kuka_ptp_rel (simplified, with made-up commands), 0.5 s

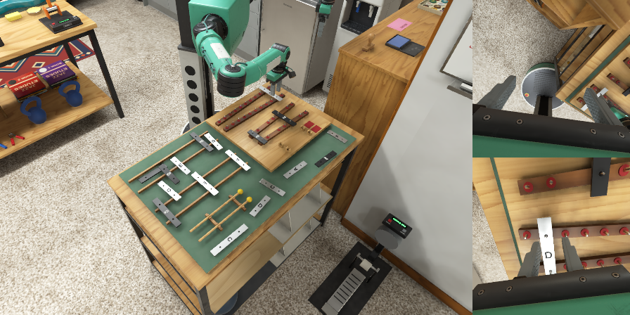R joints 101 56 -107 134 -92 80 100, 409 -223 88, 0 0 -100, -38 -92 0, 34. L joints 112 22 -89 93 -69 98 -107, 549 34 310, 0 0 -100, 0 -100 0, 110. Torso joints 604. Base. Camera 643 -1478 1054, -22 62 -76, 94 33 0

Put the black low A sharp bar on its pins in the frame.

R: PTP_REL {A1 -0.91, A2 5.34, A3 1.27, A4 -19.07, A5 2.65, A6 1.64, A7 -50.18}
L: PTP_REL {A1 0.01, A2 0.05, A3 0.02, A4 0.01, A5 0.01, A6 0.01, A7 -0.03}
